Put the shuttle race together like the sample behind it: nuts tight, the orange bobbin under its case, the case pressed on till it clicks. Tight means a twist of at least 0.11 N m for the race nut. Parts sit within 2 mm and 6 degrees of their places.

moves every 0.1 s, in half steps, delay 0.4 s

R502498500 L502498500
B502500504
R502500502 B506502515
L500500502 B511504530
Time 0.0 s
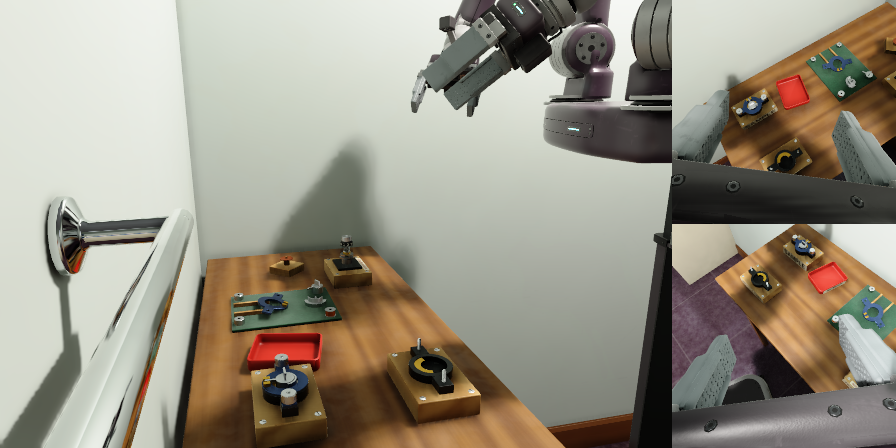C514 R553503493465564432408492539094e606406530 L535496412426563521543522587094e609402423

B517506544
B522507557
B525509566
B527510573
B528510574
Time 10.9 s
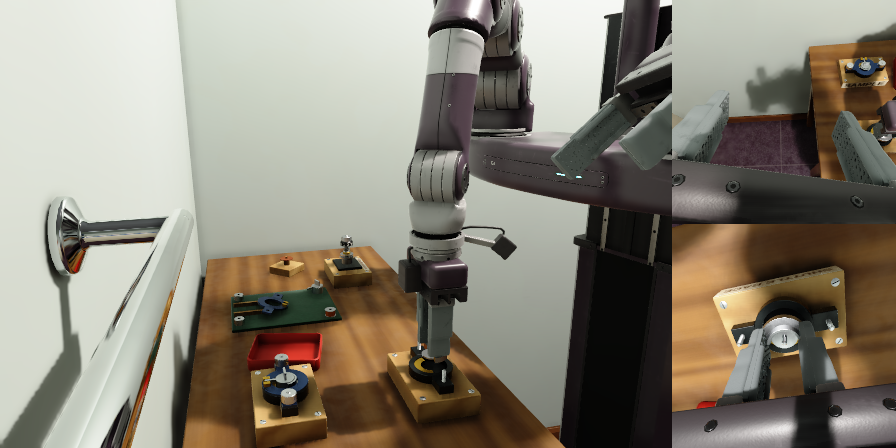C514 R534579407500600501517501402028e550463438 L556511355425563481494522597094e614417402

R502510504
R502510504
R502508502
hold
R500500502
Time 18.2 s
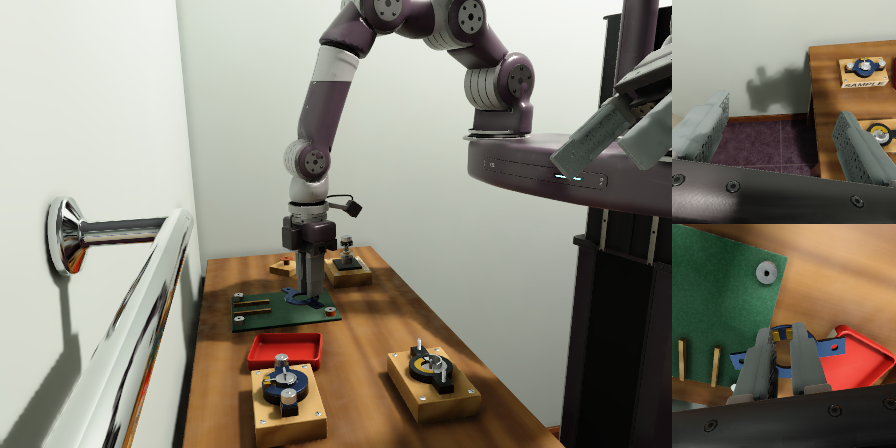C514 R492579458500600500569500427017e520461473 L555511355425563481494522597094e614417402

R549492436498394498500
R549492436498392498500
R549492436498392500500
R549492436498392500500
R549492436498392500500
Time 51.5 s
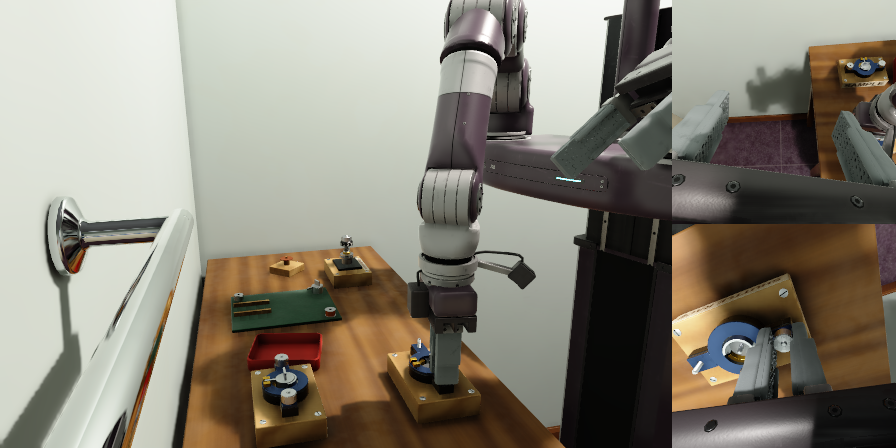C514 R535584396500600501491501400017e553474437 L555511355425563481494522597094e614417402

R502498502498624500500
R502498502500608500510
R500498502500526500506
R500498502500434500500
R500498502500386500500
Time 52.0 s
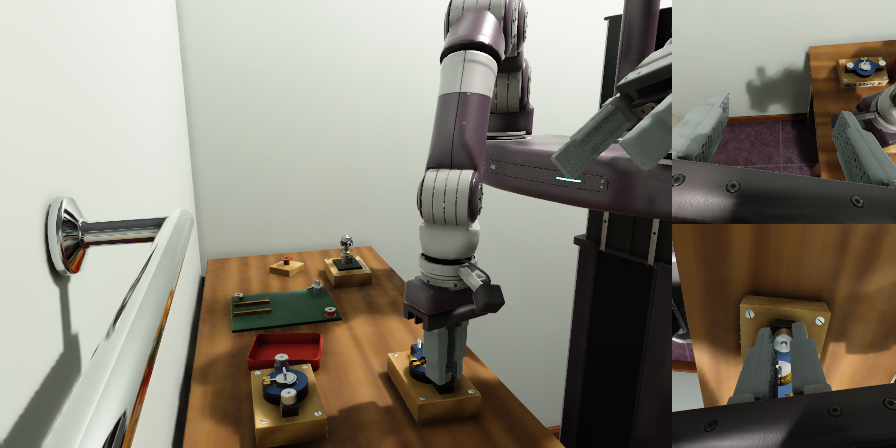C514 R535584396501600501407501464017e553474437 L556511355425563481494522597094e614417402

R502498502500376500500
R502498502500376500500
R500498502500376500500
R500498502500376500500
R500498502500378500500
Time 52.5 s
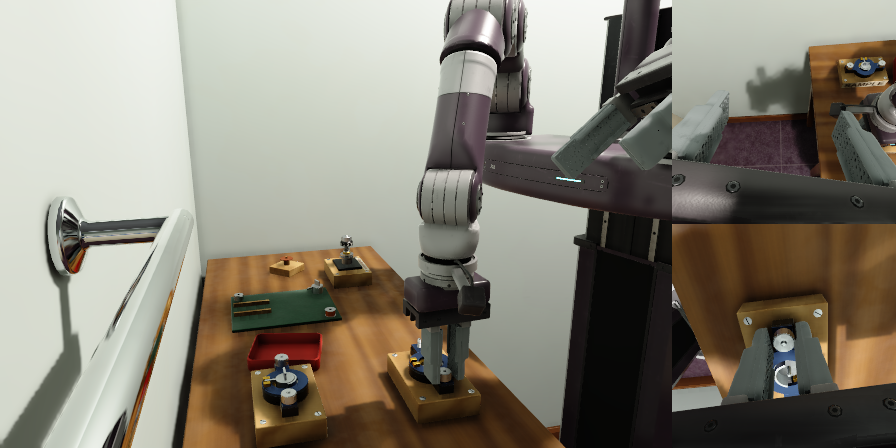C514 R535584396501600501407501464023e553474437 L556511355425563481494522597094e614417402

R502498504500378500500
R502498504500378500500
R500498502500376500500
R500498502502376500500
R500498502502376500500
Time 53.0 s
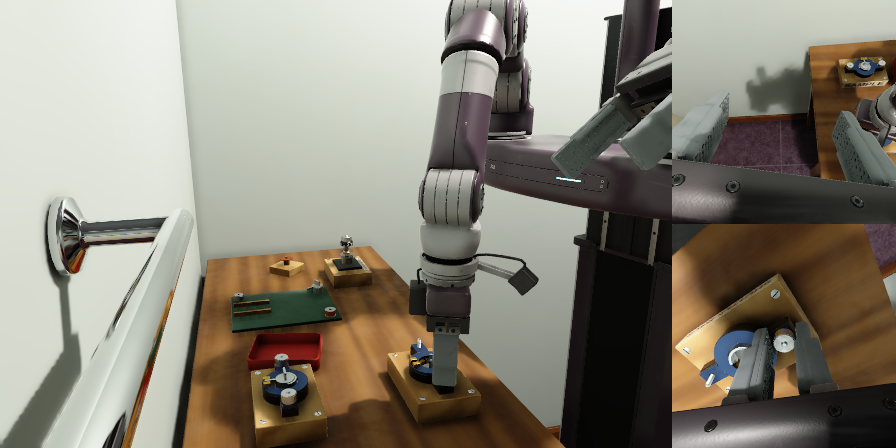C514 R535584396500600501492501400023e553474437 L556511355425563481494522597094e614417402

R502498502500378500500
R502498502500378500500
R500498502500376500500
R500498502500376500500
R500498502500378500500
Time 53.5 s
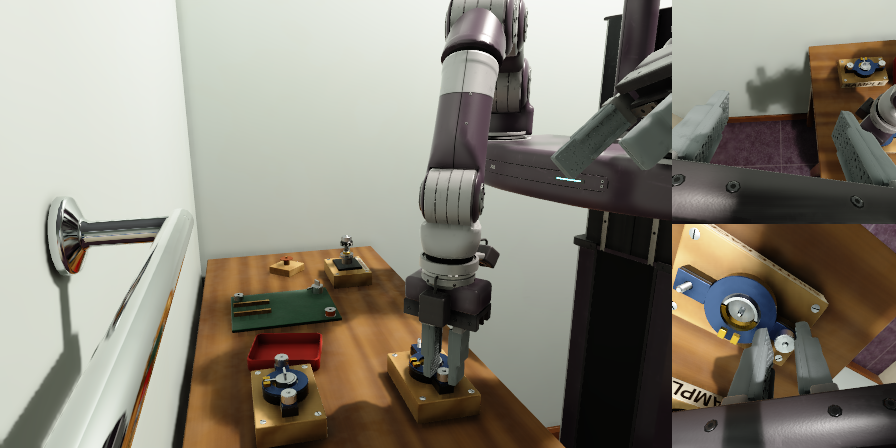C514 R535584397499600501580501440023e553474437 L556511355425563481494522597094e614417402

R502498502500378500500
R502498502500376500500
R500498502500376500500
R500498502500386500489
R500498502500428502500
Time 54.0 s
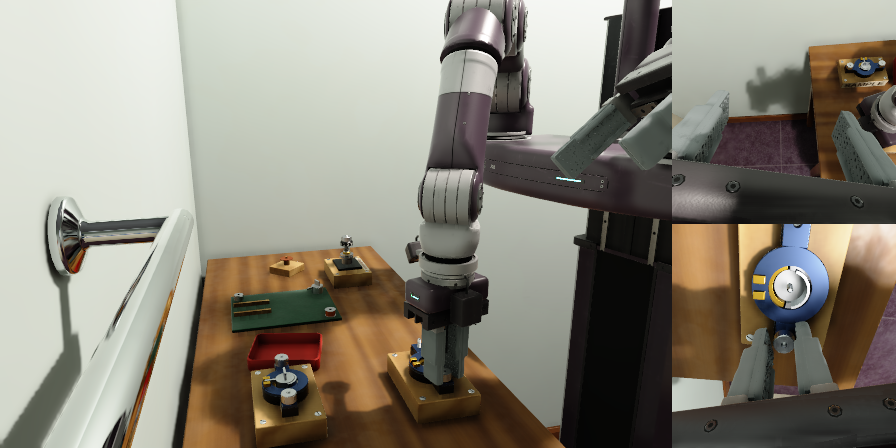C514 R535584397500600500583500555023e553473437 L556511355425563481494522597094e614417402

R502498504500472502500
R502498504500494500500
R502498504500508500493
R502498504500550500500
R502498504500596500500
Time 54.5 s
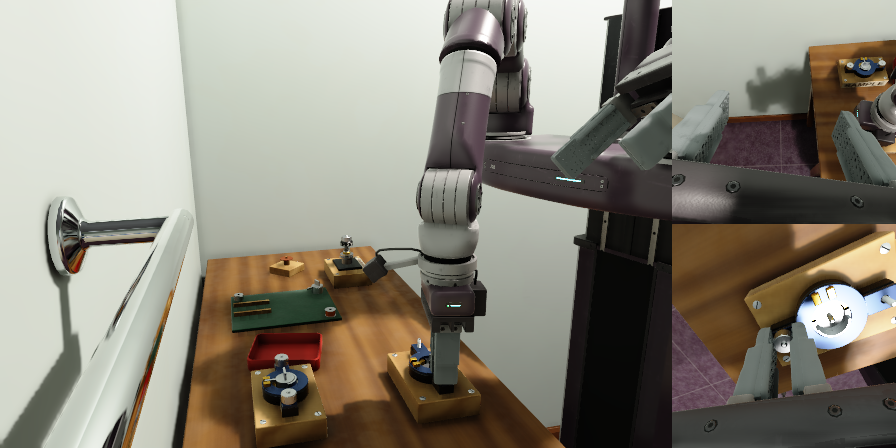C514 R535584396500600500501500600017e553473437 L556511355425563481494522597094e614417402

R502498502500618500500
R502498502498624500500
R502498502498622500500
R502498502498624500500
R500498502500622500500
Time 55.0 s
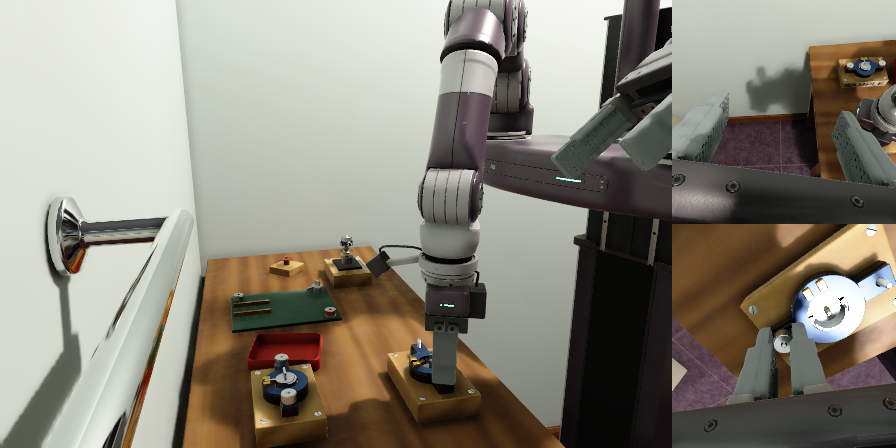C514 R535584396500600500532500595017e553473437 L556511355425563481494522597094e614417402

R500498502500622500500
R500498502498624500500
R500498502498618500500
R500498502500590500500
R500498502500560500500
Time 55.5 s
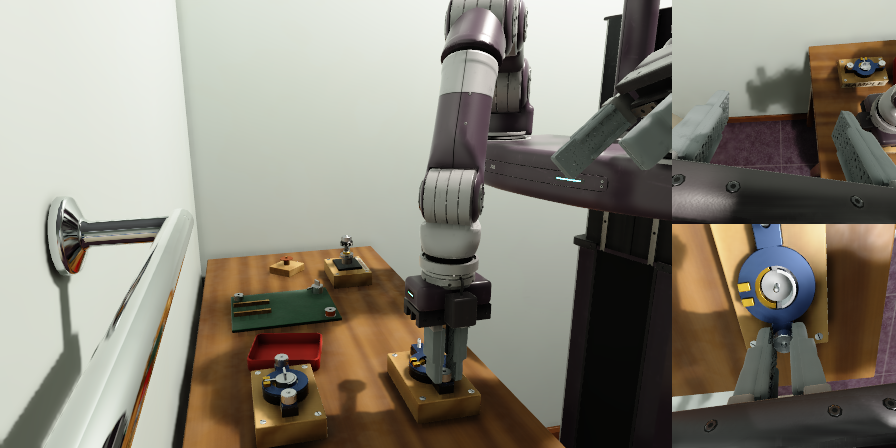C514 R535584396500600500599500513017e553474437 L556511355425563481494522597094e614417402

R500498502500544500500
R500498502500540500500
R500498502500540502500
R500498502500546502500
R500498504500574500500
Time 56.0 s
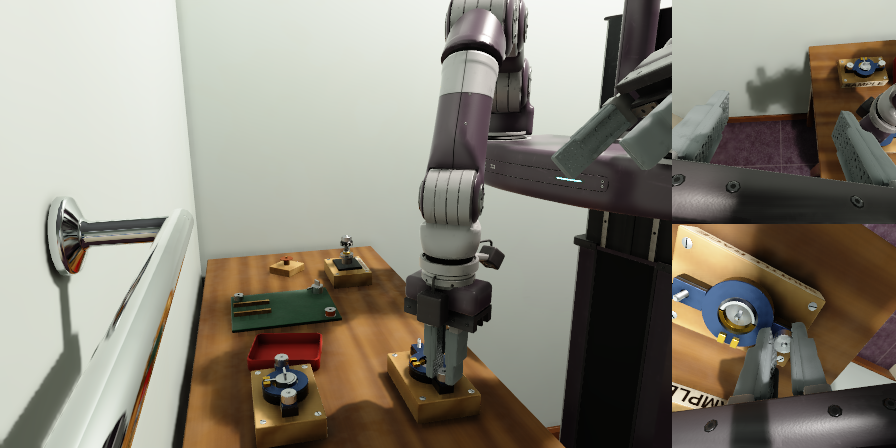C514 R535584396500600501572501431017e553474437 L556511355425563481494522597094e614417402

R500498504498602500500
R500498504498618500500
R500498504500624500500
R500498504500624500500
R500498504500618502500
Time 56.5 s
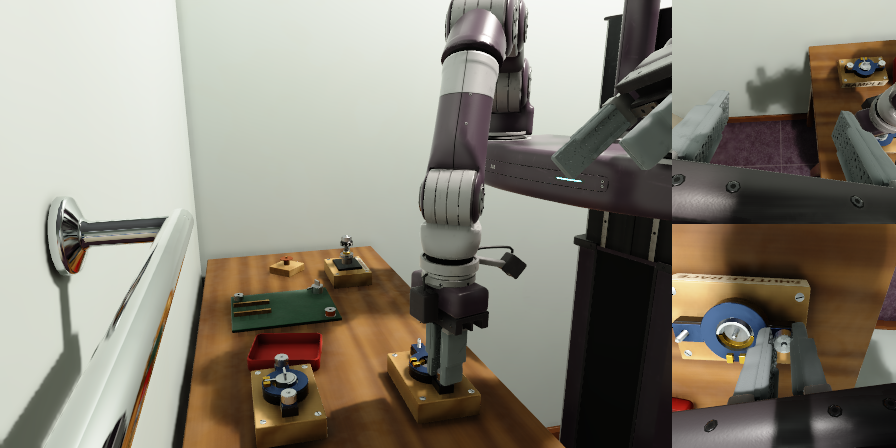C514 R535584396500600501533501406017e553474436 L556511355425563481494522597094e614417402

R502498502500490500500
hold
hold
R502498502
hold
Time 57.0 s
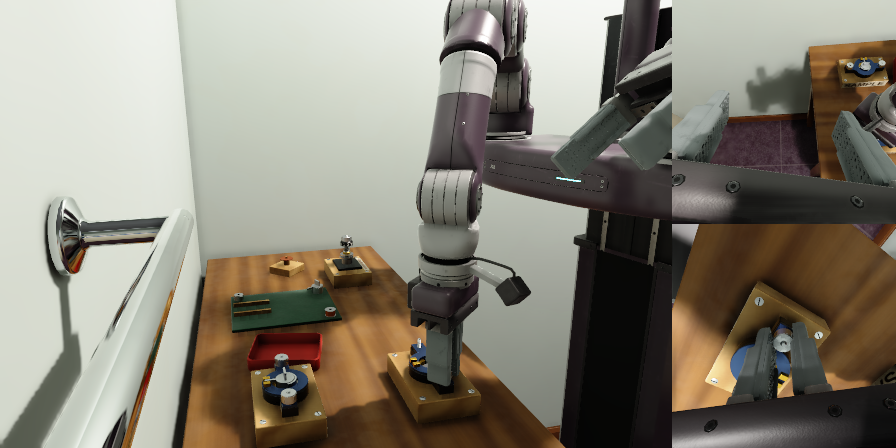C514 R535584396500600501432501426017e553474437 L555511355425563481494522597094e614417402

R502498502500504500500
R502498502500536500500
R502498502500578500500
R502498502498604500500
R502498502498608500500
R500498502500576500500
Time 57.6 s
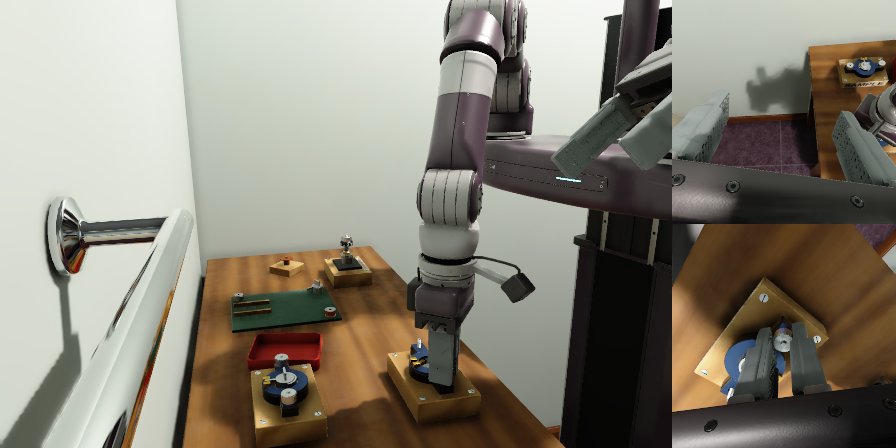C514 R535584396500600501452501412017e553474437 L556511355425563481494522597094e614417402

R500498502500534500500
hold
hold
R502498502500500500510
R502498502500500500507
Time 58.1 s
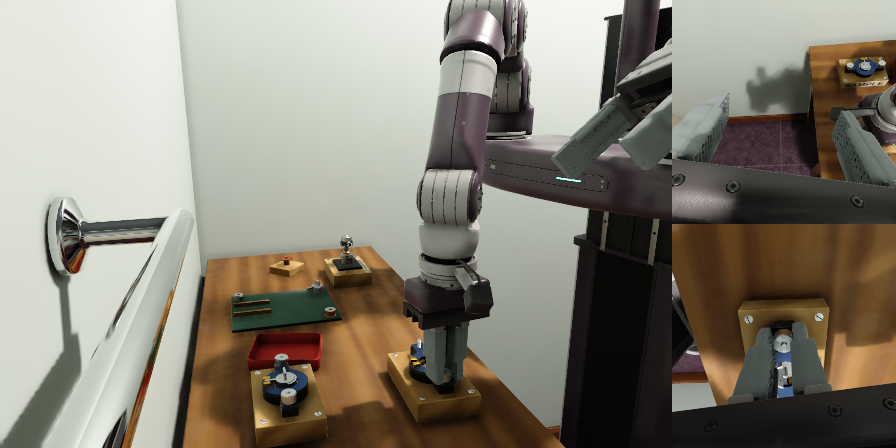C514 R535584396501600500405501470017e553474437 L556511355425563481494522597094e614417402

hold
hold
hold
R500488504
R496476506
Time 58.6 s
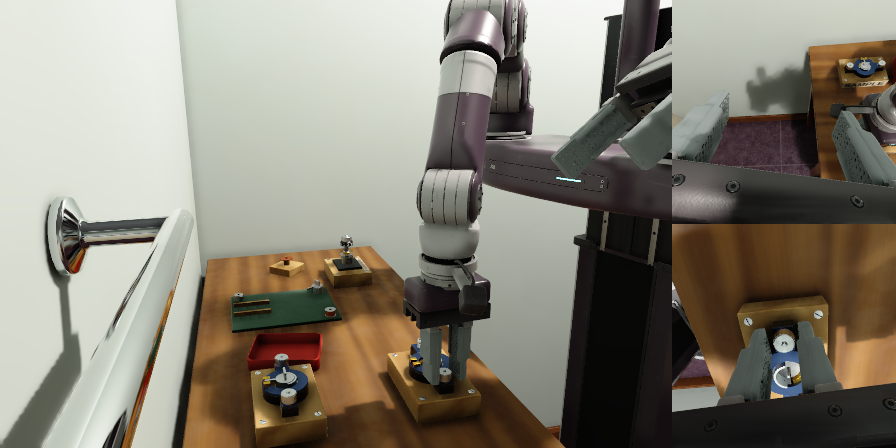C514 R535584396501600500404501473027e553474437 L556511355425563481494522597094e614417402

R481464521498496502500
R462458544496492502500
R439468565492478506500
R420484582487460511500
R412494592489440518500
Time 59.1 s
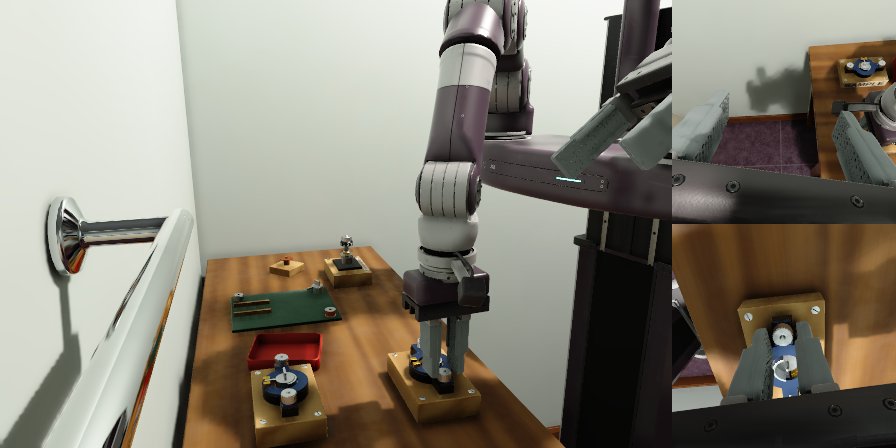C514 R534581397501600500404501473024e553472437 L556511355425563481494522597094e614417402

R410496594493424522503
R410498592497418526500
R410500594501416530500
R410500594507416532500
R410500596515416533500
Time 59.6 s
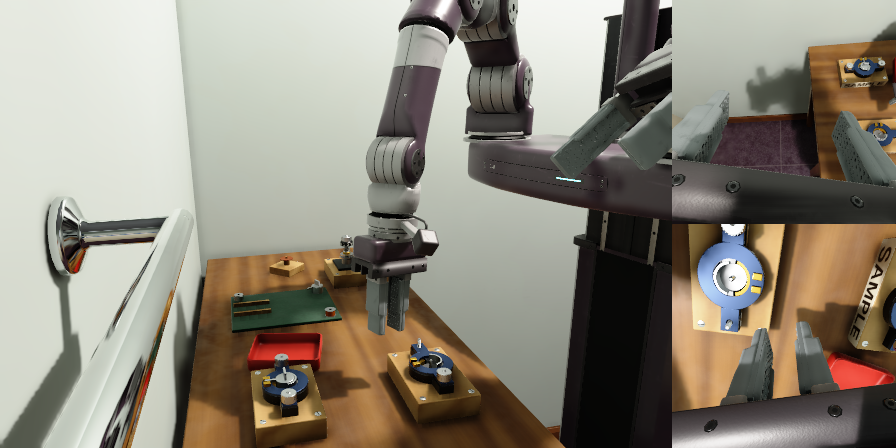C514 R516576416493599490420488442026e544461449 L555511355425563482494522597094e614417402

R409500600521416527500e459510564 Le500500498
R409504602527416521500e461516568
R409504604530416511500e461524566 Le502502502
R411506606532416503500
R415506604532416497500
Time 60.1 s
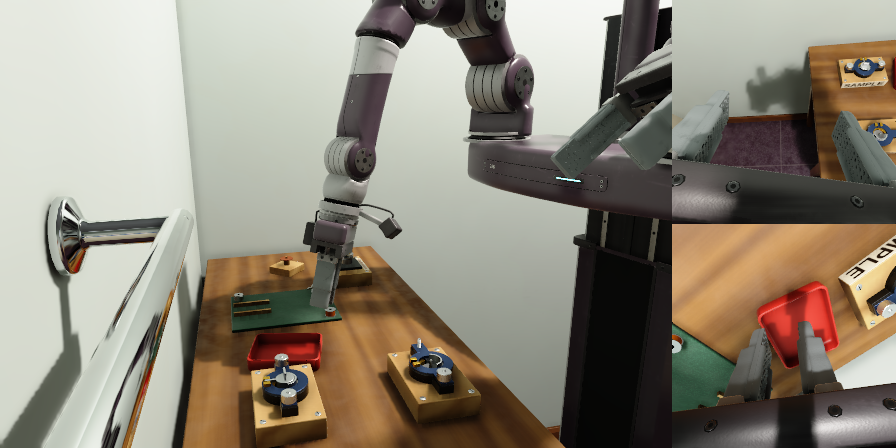C514 R494576440478596484487481403027e532458465 L556511355425563481494522597094e614417401

R417508602530414491503
R419510602527420485500
R421512601521428479500
R430518589513448481500
R443526573507468486500
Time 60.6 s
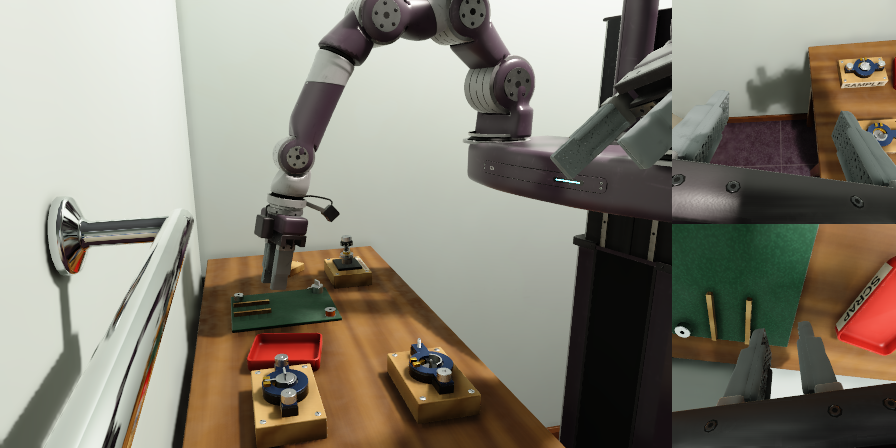C514 R471578466483598493560504420027e521464481 L555511355425563481494522597094e614417402

R464530548504484492500
R483530523
R496518506
R500506500
hold
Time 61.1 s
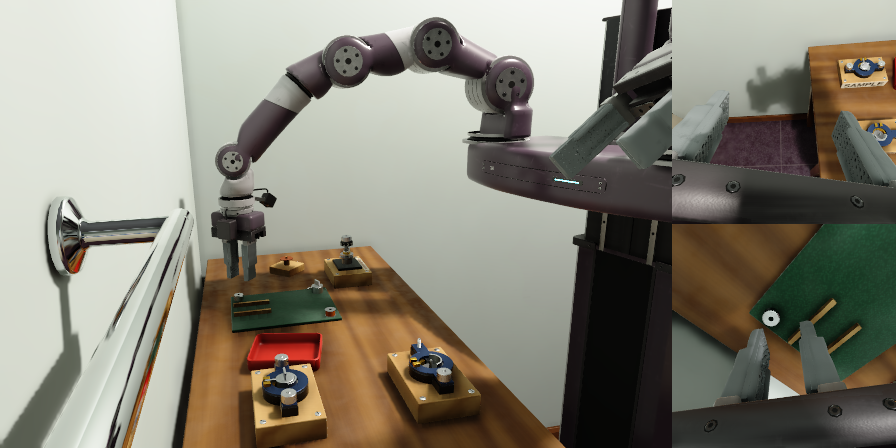C514 R453583489500600499591499458030e508481494 L555511355425563481494522597094e614417402

hold
R500504498500498500500
R500510496
R500522496
R500528498
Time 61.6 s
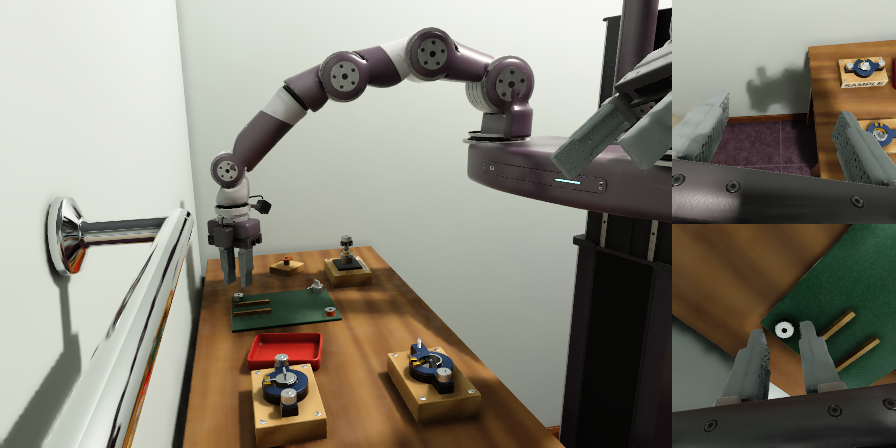C514 R452586490501600500591499459030e506487495 L556511355425563481494522597094e614417402

R502526500
R502516500
R502508500
hold
hold
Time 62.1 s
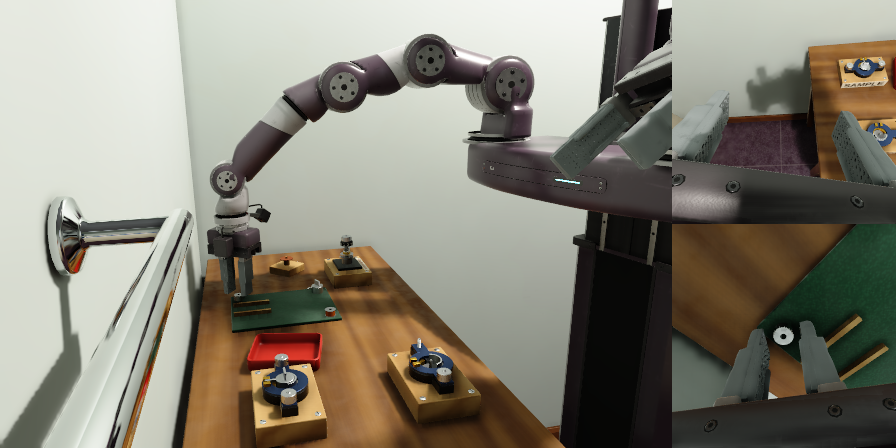C514 R452592490501600500592499460030e506492495 L555511355425563481494522597094e614417402

R502498502500500502481
R502498502
R502496500500500500500
hold
R502498500
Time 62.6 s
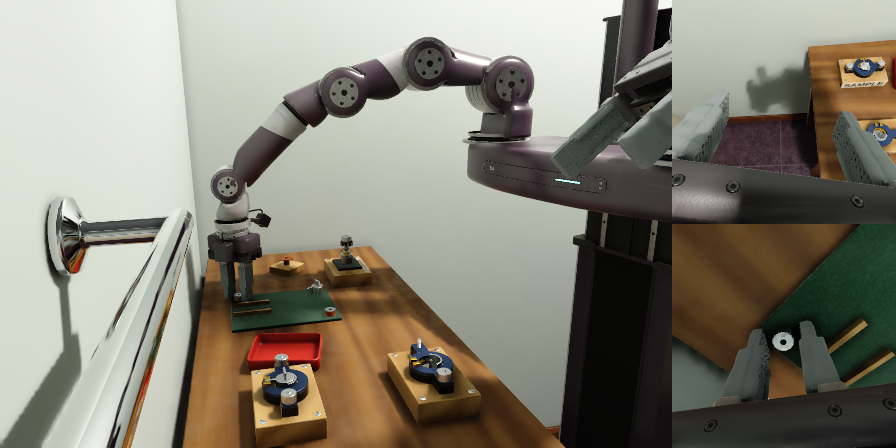C514 R452593489501600500592499460030e506494495 L555511355425563481494522597094e614417402

hold
R502498500500500500490
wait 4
R502486500
R504472498
R517452485500496504500
R531442469498488508500
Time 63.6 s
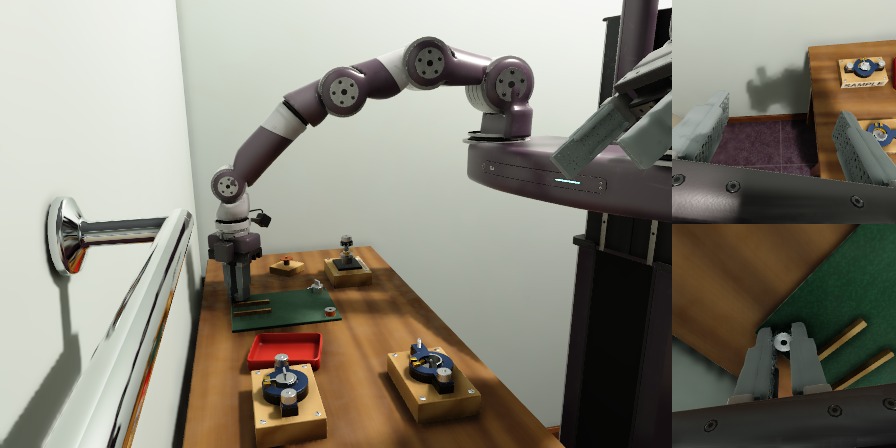C514 R452593489501600500592499460016e506494495 L555511355425563481494522597094e614417402

R557446444497466518500
R575460425499442526500
R588474416501420526500
R590482414505406522500
R590488416507400518500
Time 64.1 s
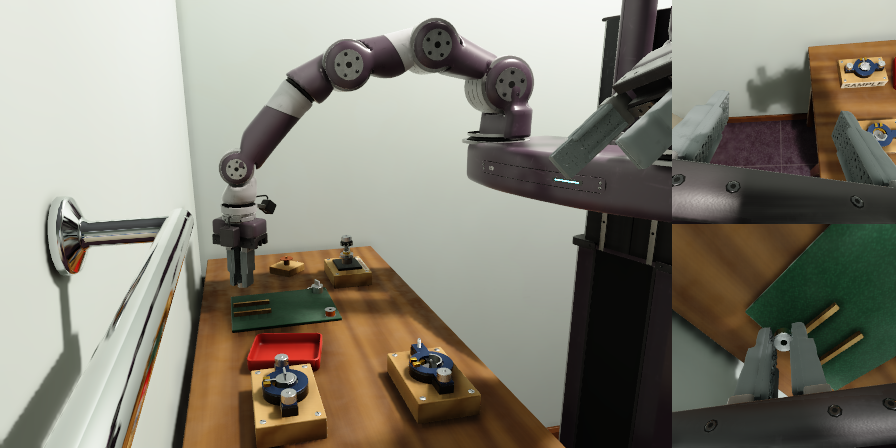C514 R456584485496600499594504466016e508482493 L555511355425563481494522597094e614417402

R592488414511396515500
R594490416514396509500
R598490414516396501500
R600492414520396495500
R600494418520398491500
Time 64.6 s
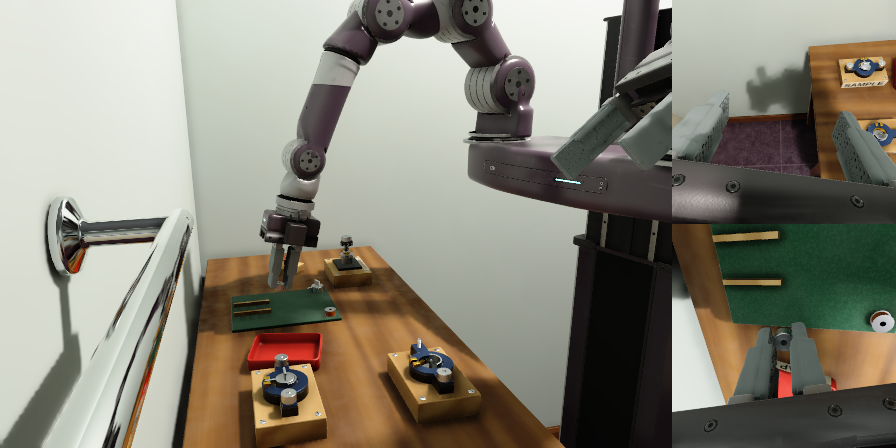C514 R478578463478597492588524541016e522464481 L555511355425563481494522597094e614417402

R600494420521400489500
R600492420519400489500
R598492420517404489500
R596494422513414489500
R587498428508436490500
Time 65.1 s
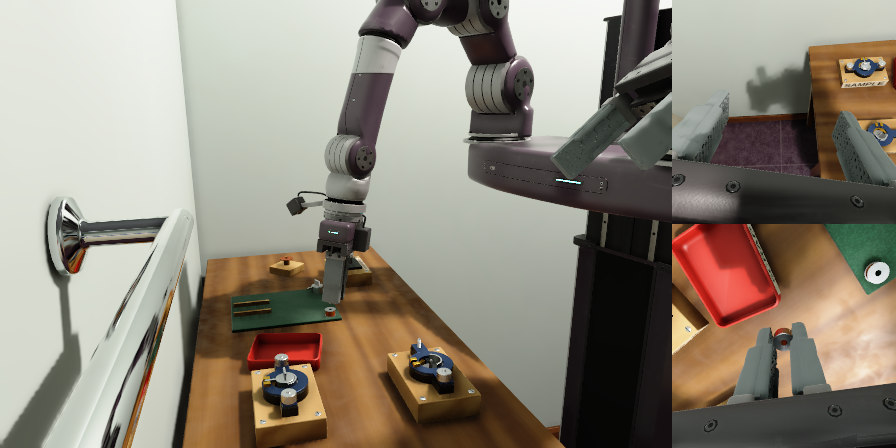C514 R500576444486599491527513595016e534459468 L555511355425563481494522597094e614417402

R575504441504460494500
R548512462502480496500
R525516481500492498500
R510512492
hold
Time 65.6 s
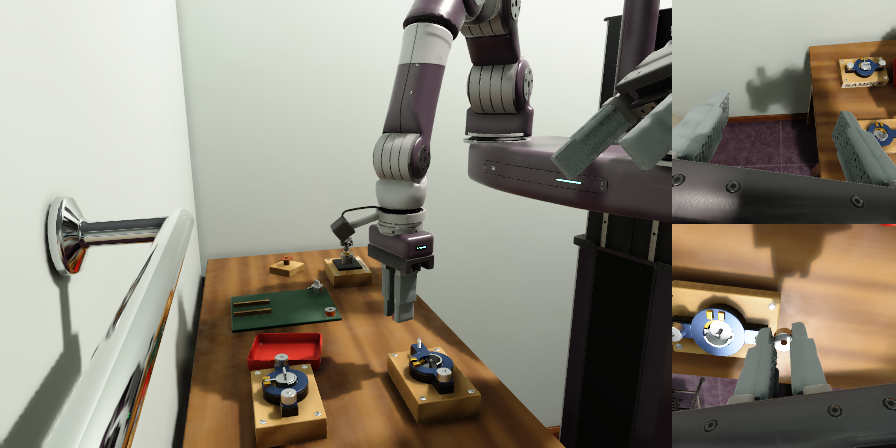C514 R526575422500600500450500586016e546459453 L556511355425563481494522597094e614417402

hold
hold
R500500504
R500502506
R502506506
R502508504
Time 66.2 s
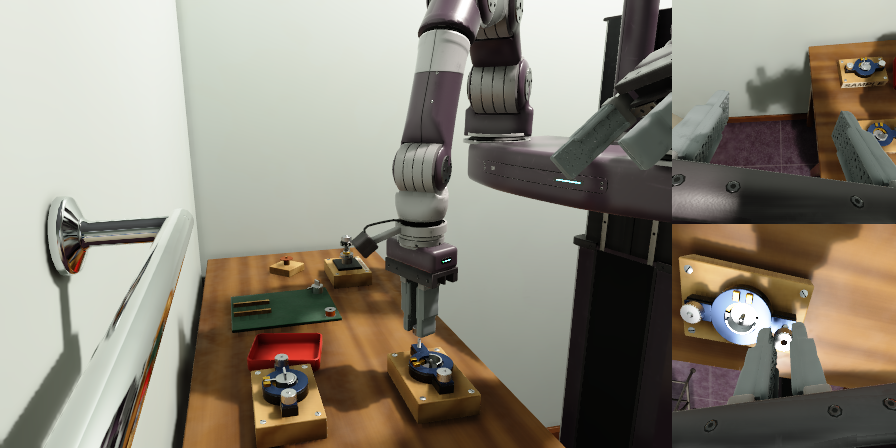C514 R531578418501600500444500583016e549462448 L556511355425563481494522597094e614417402

R502510502
R502510502
R502510502
R500510502
R500510502
